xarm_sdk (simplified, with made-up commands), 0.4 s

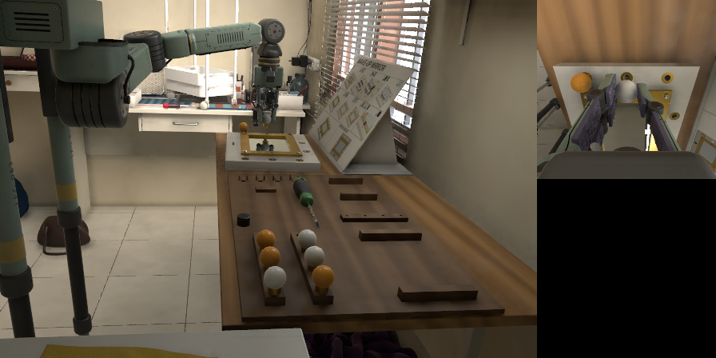R 586 491 86, 1 0 -100, 100 1 1, 27. Base. Camera 493 -881 366, 7 94 -33, 100 -6 5
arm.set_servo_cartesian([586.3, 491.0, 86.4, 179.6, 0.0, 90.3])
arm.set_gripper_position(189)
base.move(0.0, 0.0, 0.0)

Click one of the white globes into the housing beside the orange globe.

arm.set_servo_cartesian([587.6, 490.7, 72.9, 179.6, 0.1, 90.4])
arm.set_gripper_position(0)
base.move(-0.2, 0.0, 0.0)
